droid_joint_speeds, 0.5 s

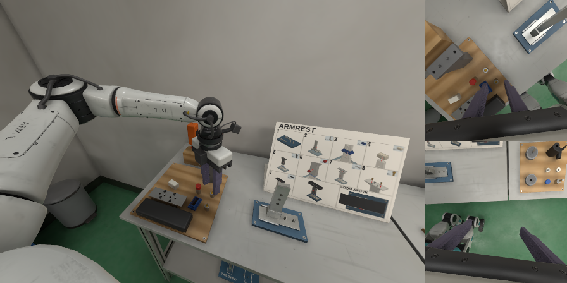R joints -8 115 31 111 -58 100 -148, 343 -375 271, 0 0 -100, 0 -100 0, 128. L joints 113 47 -110 110 -77 82 37, 430 210 119, 1 0 -100, -37 -93 0, 44. Torso joints 317. Base. Head 30 32. Camera 148 44 498, 74 42 -53, 49 -87 0

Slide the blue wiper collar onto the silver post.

[0.00, 0.00, 0.00, 0.00, 0.00, 0.00, 0.00, 0.00, -0.11, 0.36, -0.24, 0.18, -0.27, -0.20, 0.61, 0.66, 0.000, 0.000, 0.000, 0.000, 0.00, 0.00]
